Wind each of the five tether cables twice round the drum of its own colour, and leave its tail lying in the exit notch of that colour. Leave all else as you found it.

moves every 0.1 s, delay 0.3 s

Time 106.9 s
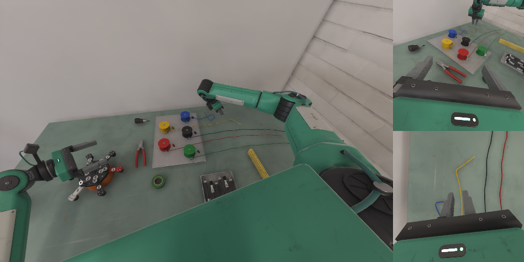C550 R544642401550586514529498404020e595585344 L409617319569531566569499428110e386640199 E480550

hold
hold
hold
R501499499
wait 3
R518507505498497505500
R534515511496493511500
R536521511493488518500
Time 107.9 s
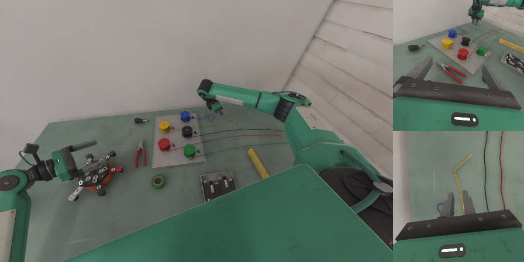C550 R544642401550586513525500403020e595585344 L409616319569531566569500428110e386640199 E480550

R526525508492486522500
R517529506494489517500
R510532504497494509500
R505527501
R502519499
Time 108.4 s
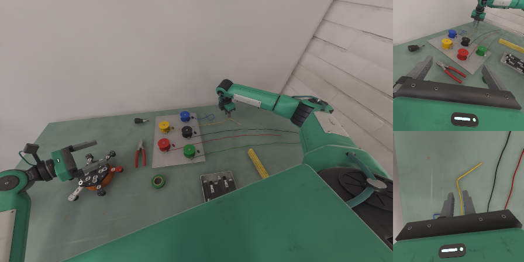C550 R557652406524597510541499409020e609586337 L409616319569531566569500428110e385640199 E480550

R500509499
R500503499501500500480
hold
hold
hold
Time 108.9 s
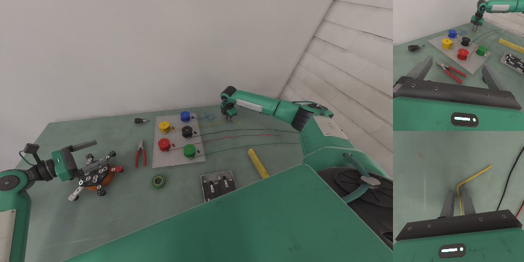C550 R559662407519598509544500410020e611590335 L409616319569531566569500428110e385640199 E480550

hold
hold
R498484500500499500500
R493464500501499499500
R485447500503498498500
R476441500505496497500
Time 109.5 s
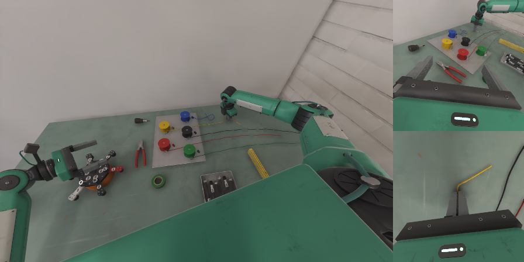C550 R559662407519598509545500411001e611590335 L409617319569531566569500428110e385640199 E480550

R470439501507494497500
R468441501508493497500
R469441501510492498500e487479512
R470440501513491500500e492478509
R473438500514490503500
